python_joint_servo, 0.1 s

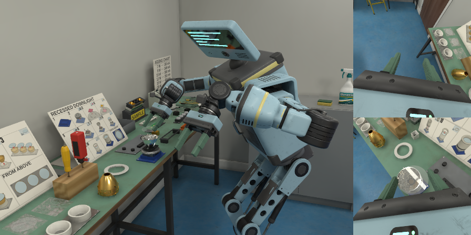R joints 103 42 -78 126 44 -74 -120, 527 -90 153, 64 30 -71, 43 -90 1, 79. L joints 18 88 29 125 -126 86 64, 480 524 276, 63 41 -66, 55 -84 0, 60. Torso joints 392. Base. Camera 670 1394 647, -18 -94 -29, -98 19 -3
right.servo_j([1.805, 0.730, -1.365, 2.207, 0.768, -1.289, -2.093])
right.gripper.move(0.079)
left.servo_j([0.318, 1.534, 0.498, 2.182, -2.194, 1.495, 1.111])
left.gripper.move(0.060)
torso.move(0.392)
base.move(0.000, 0.000, 0.000)

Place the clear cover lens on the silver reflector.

right.servo_j([1.791, 0.688, -1.376, 2.186, 0.740, -1.286, -2.080])
right.gripper.move(0.076)
left.servo_j([0.319, 1.533, 0.499, 2.182, -2.193, 1.496, 1.110])
